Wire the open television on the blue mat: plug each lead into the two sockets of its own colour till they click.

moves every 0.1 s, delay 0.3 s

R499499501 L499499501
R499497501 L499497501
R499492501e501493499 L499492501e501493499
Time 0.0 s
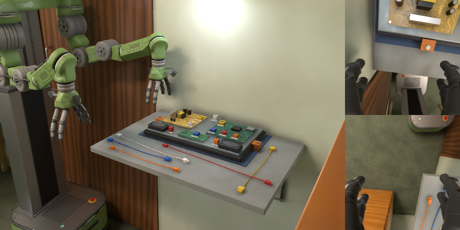C522 R407627531500600500545500589126t518426647i518574647m482574647r482426647e353592579 L485627620500600500455500411126t518574647i518426647m482426647r482574647e421579660

R499485501e501487499 L499485501e501486499
R499479501e502481499 L499479501e502481499
R499474501e502476499 L499475501e502477499
R499474501e502476499 L499475501e502476499
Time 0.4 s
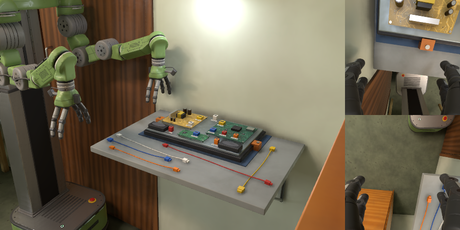C522 R407625531500600500545500589126t518426647i518574647m482574647r482426647e353591579 L485625620500600500455500411126t518574647i518426647m482426647r482574647e421578660

R499476501e501477499 L499476501e501477499
R499479501e501479499 L499479501e501478499
R499478501e501479499 L499477501e501478499
R499478501e501479499 L499478501e501479499
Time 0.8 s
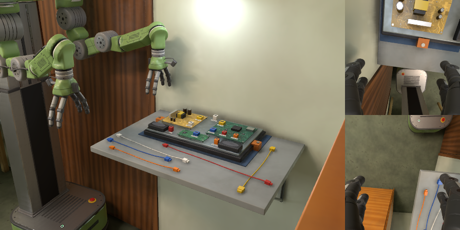C522 R407615531500600500545500589126t518426647i518574647m482574647r482426647e353581579 L485615620500600500455500411126t518574647i518426647m482426647r482574647e421569660

R499479501e501480499 L499479501e501479499
R499479501e502480499 L499479501e501479499
R499479501e502480499 L499479501e501479499
R499478501e502479499 L499479501e501480499
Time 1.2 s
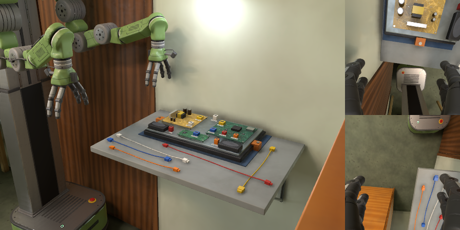C522 R407605531500600500545500589126t518426647i518574647m482574647r482426647e353572579 L485605620500600500455500411126t518574647i518426647m482426647r482574647e421559660

R499479501e501480499 L499480501e501480499
R499483501e501483500 L499483502e501482500
R499490501e501490500 L499489502e500487500
hold
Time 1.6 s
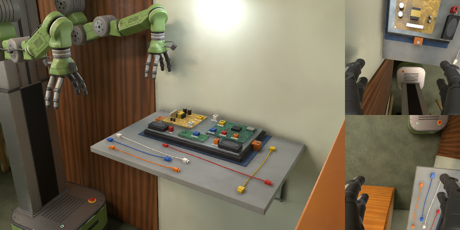C522 R407596531500600500545500589126t518426647i518574647m482574647r482426647e353563579 L485596619500600500455500411126t518574647i518426647m482426647r482574647e421550660

Re501499499 Le501499499
hold
hold
hold
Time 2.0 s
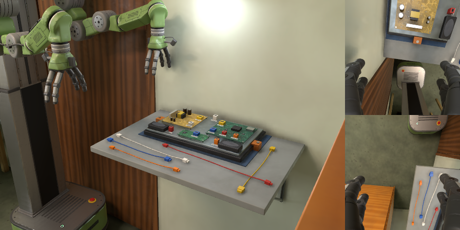C522 R407593531500600500545500589126t518426647i518574647m482574647r482426647e353558579 L485593620500600500455500411126t518574647i518426647m482426647r482574647e421545660

Rt500504500i500496500m500496500r500504500 L487502506499500499500t500495500i500505500m500505500r500495500
Rt500510500i500490500m500490500r500510500 L474506512499500497500t500490500i500510500m500510500r500490500
Rt500512500i500489500m500489500r500511500 L463509517498500496500t500488500i500512500m500512500r500488500
Rt500510500i500489500m500489500r500511500 L457510520497500495500t500490500i500511500m500511500r500489500
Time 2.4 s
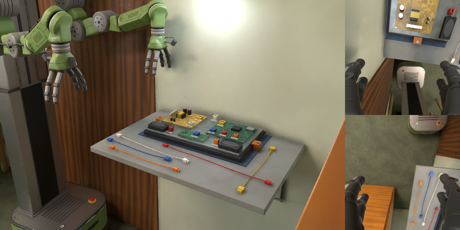C522 R407593531500600500545500589126t518426647i518574647m482574647r482426647e353558579 L485593620500600500455500411126t518574647i518426647m482426647r482574647e421545660

Rt500507500i500489500m500489500r500511500 L452512522497500494500t500493500i500511500m500511500r500489500
Rt500505500i500489500m500489500r500511500 L449513523497500493500t500495500i500511500m500511500r500489500
Rt500505500i500489500m500489500r500511500 L448513523497500494500t500495500i500511500m500511500r500489500
Rt500506500i500489500m500489500r500511500 L448514523498500497500t500494500i500511500m500511500r500489500
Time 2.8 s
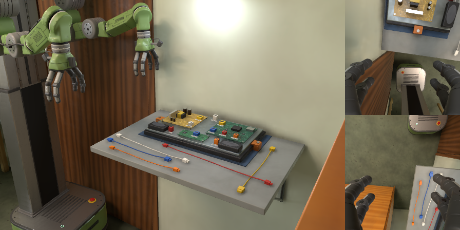C522 R407593531500600500545500589104t518440647i518560647m482560647r482440647e353557579 L469597627508600496455500411104t518560647i518440647m482440647r482560647e405554669

Rt500507500i500489500m500489500r500511500 L452512521500500499500t500493500i500511500m500511500r500489500
Rt500508500i500489500m500489500r500511500 L459510519t500492500i500511500m500511500r500489500
Rt500509500i500489500m500489500r500511500 L468508515t500491500i500512500m500512500r500488500
Rt500509500i500488500m500488500r500512500 L476506511500500501500t500491500i500512500m500512500r500488500
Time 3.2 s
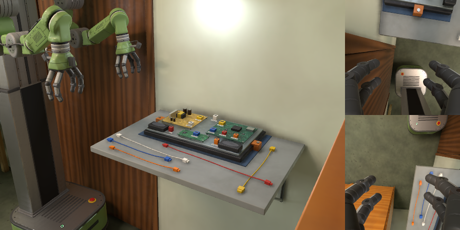C522 R407593531500600500545500589083t518447647i518546647m482546647r482454647e353558579 L448603636516598492455500411083t518553647i518454647m482454647r482546647e382568683

Rt500509500i500488500m500488500r500512500 L486503507t500491500i500512500m500512500r500488500
Rt500509500i500488500m500488500r500512500 L494501503t500490500i500512500m500512500r500488500
Rt500512499i500494499m500494499r500506499 Lt500488500i500506500m500506500r500494500
Rt500512499i500495499m500495499r500505499 Lt500488500i500505500m500505500r500495500
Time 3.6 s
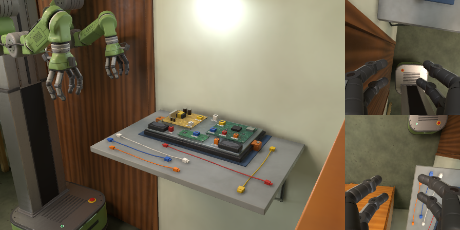C522 R407593531500600500545500589059t518458647i518533647m482533647r482467647e353558579 L436606642516598492455500411058t518542647i518467647m482467647r482533647e370571692

Rt500510499 Lt500497499i500504499m500504499r500496499
Rt500512497i500478493m500478493r500522493 Lt500486496i500523492m500523492r500477492
Rt500501500i500499500m500499500r500501500 Lt500496500i500501500m500501500r500499500
R498498502t500503500i500496499m500496499r500504499 L498499502t500497500i500495501m500495501r500505501
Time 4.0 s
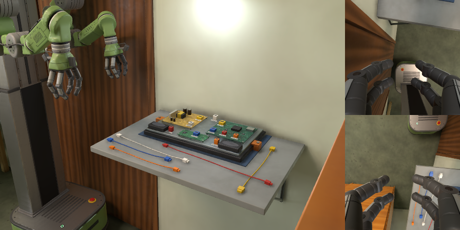C522 R407593531500600500545500589036t518472646i518524646m482524646r482476646e353558579 L435606642516598492455500411036t518528647i518476647m482476647r482524647e369571692

Rt500499502i500510503m500510503r500490503 Lt500502501
Ri500506502m500506502r500494502
Lt500500501
hold
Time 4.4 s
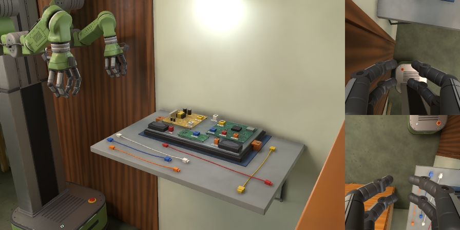C522 R407593532500600500545500589023t518478646i518517645m482517645r482483645e353557579 L435606642515598492455500411026t518523646i518481646m482481646r482519646e369571693

hold
R498500501499500501500
R496502499498501502500
R494505497497502504500
R492508495495502506500
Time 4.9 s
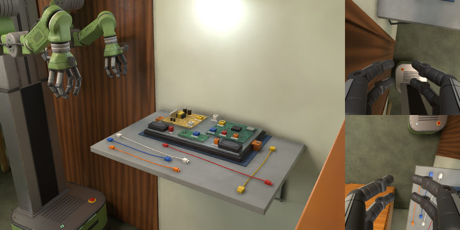C522 R407593532500600500545500589029t518478647i518522647m482522647r482478647e353557579 L435606642515598492455500411029t518523647i518478646m482478646r482522646e369571693

R489511493493503507500
R486513491491504509500
R483514490490504511500
R482513489488504513500
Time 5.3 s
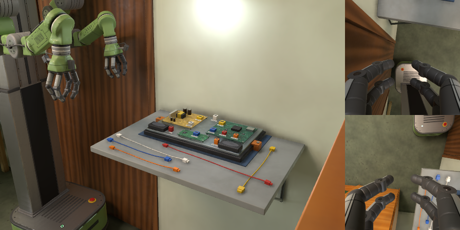C522 R404596529493600494547508588029t518478647i518522647m482522647r482478647e353558580 L435606642515598492455500411029t518523647i518478646m482478646r482522646e369571693

R479512487485504515500
R477510486483504516500
R476508485481504516500
R476503485478503518500
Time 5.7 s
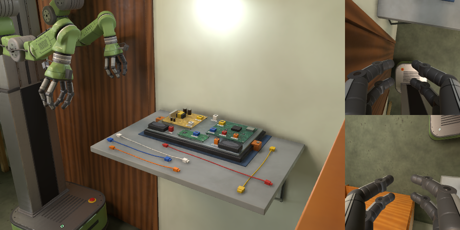C522 R396602524475595480549530582029t518478647i518522647m482522647r482478647e353562582 L435606642515598492455500411029t518523647i518478646m482478646r482522646e369571693

R477497485475501519500
R479492487473499519500
R483485489471497520500e494521512 Le500499500
R489479492468495521500e493522512 Le500498500
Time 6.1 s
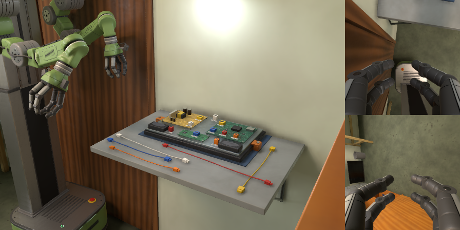C522 R386604517451575456540564565029t518478647i518522647m482522647r482478647e352568585 L435606642515598492455500411029t518523647i518478646m482478646r482522646e369571693

R496472497466491521500e490521513 Le500498500
R506466504465487522500e486520514 Le500497500
R517462512464482525500e483521514
R532460524463477530500e479522515 Le501501500
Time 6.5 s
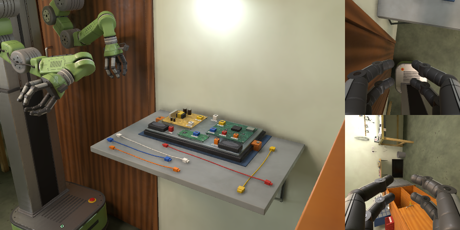C522 R379595511438532428513594531029t518478647i518522647m482522647r482478647e350576590 L435606642515598492455500411029t518523647i518478646m482478646r482522646e369571693

R545463536467474536500e475521514 Le500499500
R552472542474475541500e473517512 Le501502500
R552485541481481545500e473513510 Le501502499
R548496536485489549500e474511508 Le500499500
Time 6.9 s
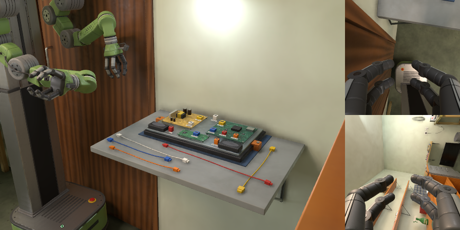C522 R390577518463469412473594478029t518478647i518522647m482522647r482478647e343585597 L435606642515598492455500411029t518523647i518478646m482478646r482522646e369570693

R544503529487496550500e476506506
R540510524487500551500e478504505
R537515522485502552500e478504505 Le500501500
R534518522483502551500e479502505
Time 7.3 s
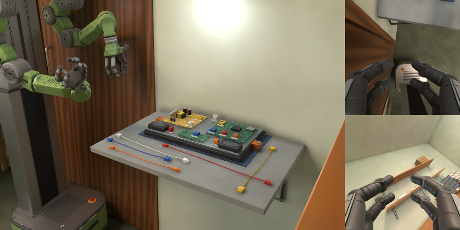C522 R414571534517440421432550447029t518478647i518522647m482522647r482478647e332591601 L435606642515598492455500411029t518523647i518478646m482478646r482522646e369570693

R531521525480501551500e479501505 Le500499500
R527524529476498550500e479499505
R523526533472494547500e479499505
R518529538469491544500e479500505 Le500500500
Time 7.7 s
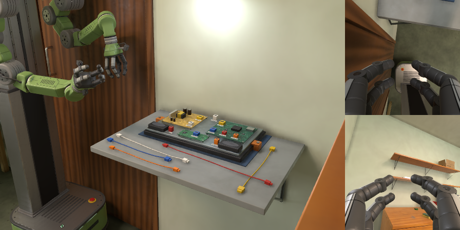C522 R431578544557452433418478447029t518478647i518522647m482522647r482478647e323592603 L435606642515598492455500411029t518523647i518478646m482478646r482522646e369570693

R513529542467488541500e479499505
R508528546465484538500e481497505
R504527548464480534500
R501523547466478528500e488498504
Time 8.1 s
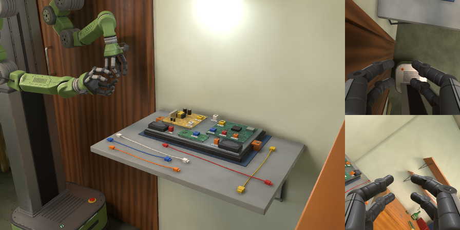C522 R442591560586478454460415466029t518478647i518522647m482522647r482478647e315592605 L435606642515598492455500411029t518523647i518478646m482478646r482522646e369570693

R500520542469477524500e495498503
R502514535474476520500 L499500500
R505511522479479519500
R508507507485484518500
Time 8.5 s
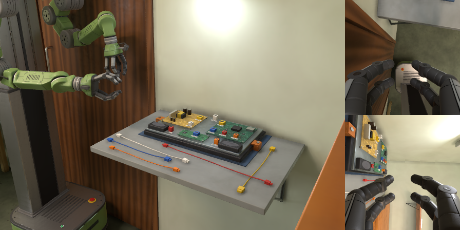C522 R444604580599507485508401510029t518478647i518522647m482522647r482478647e308591607 L435606642515598492455500411029t518523647i518478646m482478646r482522646e369570693

R510504490490490519500
R510500475495496520500
R506498462498503522500
R500495454500510522500
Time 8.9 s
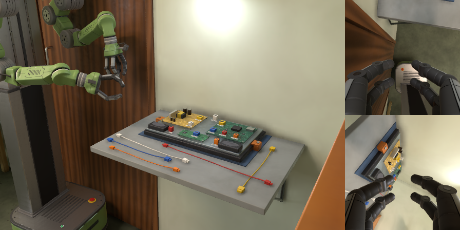C522 R446609588594533506528413541029t518478647i518522647m482522647r482478647e312590607 L435606642516598492455500411029t518523647i518478646m482478646r482522646e369570693

R493494451502515523500
R486495455504518523500
R480498463505520523500
R475502474505521522500
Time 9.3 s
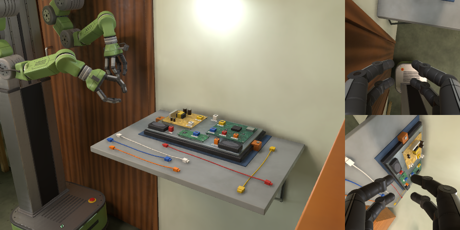C522 R447609571580560499556427540029t518478647i518522647m482522647r482478647e326586603 L435606642515598492455500411029t518523647i518478646m482478646r482522646e369570693

R472504484505521521500e515488493
R471507494505520520500e514493496
R472508501504518519500e512494497
R473509506502517518500
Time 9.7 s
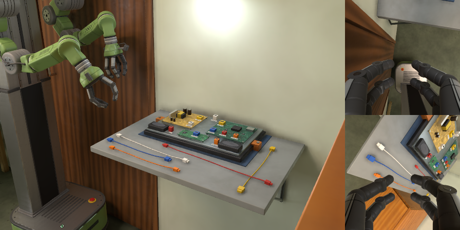C522 R438610556554583485584448514029t518478647i518522647m482522647r482478647e337579598 L435606642515598492455500411029t518523647i518478646m482478646r482522646e369570693

R475508508501516516500
R476508509500514515500e506496501
R477506509498513514500e506499501
R479505508497512512500e505499502
